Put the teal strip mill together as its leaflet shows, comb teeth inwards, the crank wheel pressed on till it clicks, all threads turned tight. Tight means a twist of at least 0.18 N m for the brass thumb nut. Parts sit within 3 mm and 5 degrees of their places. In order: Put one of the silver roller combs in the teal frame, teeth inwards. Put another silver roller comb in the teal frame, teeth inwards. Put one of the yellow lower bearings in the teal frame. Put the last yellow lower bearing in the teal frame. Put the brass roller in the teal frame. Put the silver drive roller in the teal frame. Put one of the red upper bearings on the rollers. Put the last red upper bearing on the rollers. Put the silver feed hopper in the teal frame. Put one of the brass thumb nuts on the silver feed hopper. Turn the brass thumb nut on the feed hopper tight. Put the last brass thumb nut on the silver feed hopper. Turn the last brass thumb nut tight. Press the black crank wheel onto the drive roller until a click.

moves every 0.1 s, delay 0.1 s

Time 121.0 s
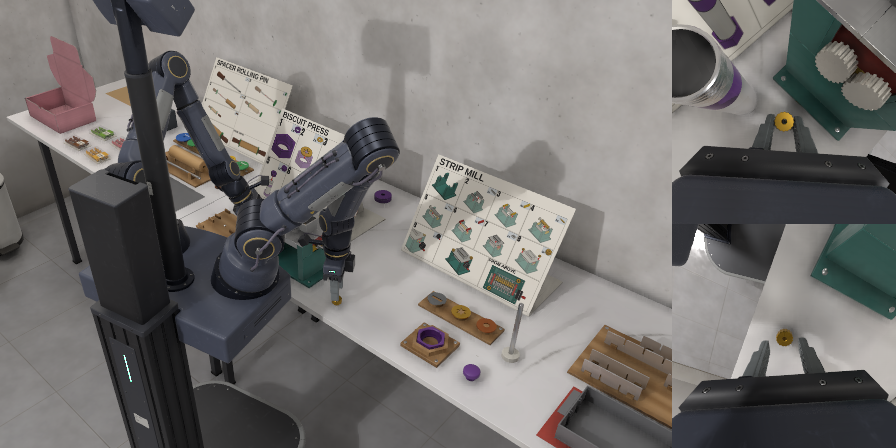C534 R501771573500600500522500597041e518644538 L450775648548588497494500400027e388655667

L499460495500503500500
L500454491500505500500
L501451486500507500500
L501451482500510500500
L501451479500512500500
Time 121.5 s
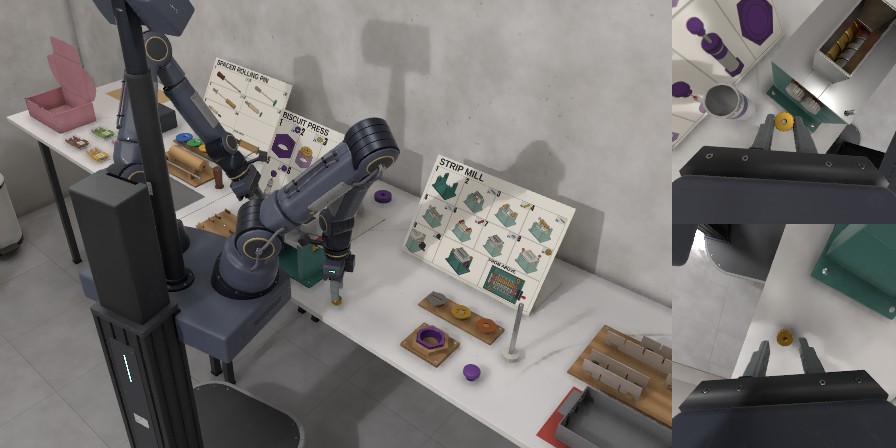C534 R501771573500600500522500597041e518644538 L450753644548588494487500401027e383633647

L501460475500515500500
L502470470500518500500
L502488469500518500500
L502502470500517500500
L501511477500513500500
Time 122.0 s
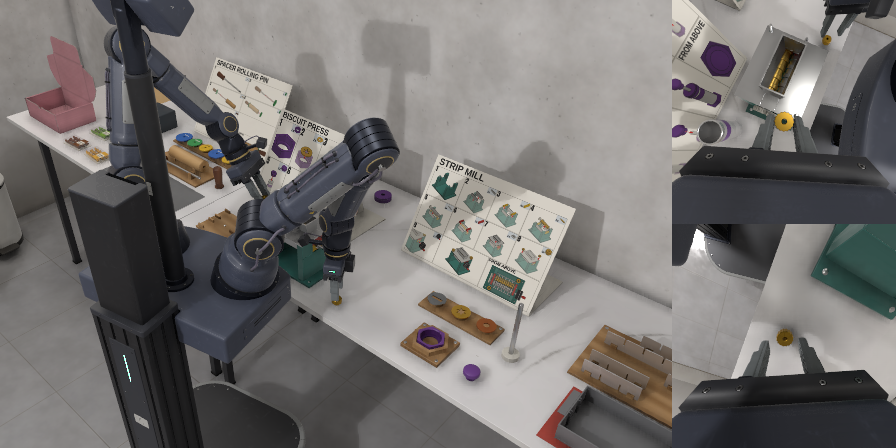C534 R501771573500600500522500597041e518644538 L452735628543588480457500410027e376624630

L500513485500509500500
L499511493
L499506497
L499502499
hold
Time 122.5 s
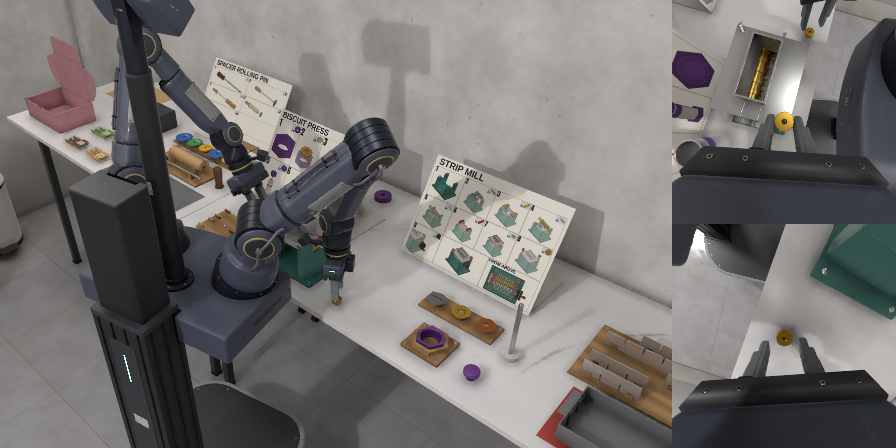C534 R501771573500600500522500597041e518644538 L452740622541588475447500415027e381626634

hold
L499500500
L499501500
L499502500500501500500
L498504500
L498505500
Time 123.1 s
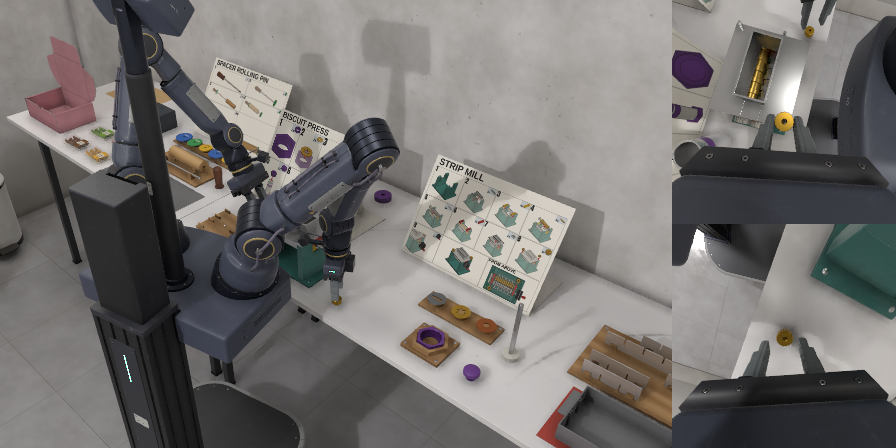C534 R501771573500600500522500597041e518644538 L452741622540588474446500416027e382626634

L499505499
L499504499
L499505500
L499505500
L499505500
